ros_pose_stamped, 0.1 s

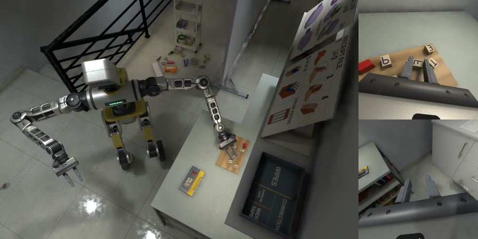R 468 -271 233, 76 31 -57, 38 -93 0, 36. L 459 626 36, 78 27 -57, 33 -95 0, 25. Base. Camera 960 202 1439, -51 9 -85, 23 97 -3
right_pose: {position: {x: 0.4675, y: -0.2706, z: 0.2331}, orientation: {x: -0.871, y: -0.169, z: -0.453, w: 0.089}}
right_gripper: {position: 0.0357}
left_pose: {position: {x: 0.4592, y: 0.6261, z: 0.0355}, orientation: {x: -0.873, y: -0.146, z: -0.459, w: 0.078}}
left_gripper: {position: 0.0249}
base: {forward: 0.0000, left: 0.0000, turn_left: 0.000}

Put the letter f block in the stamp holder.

left_pose: {position: {x: 0.4601, y: 0.6256, z: 0.0415}, orientation: {x: -0.873, y: -0.146, z: -0.459, w: 0.078}}
left_gripper: {position: 0.0000}
base: {forward: -0.0002, left: 0.0000, turn_left: 0.000}
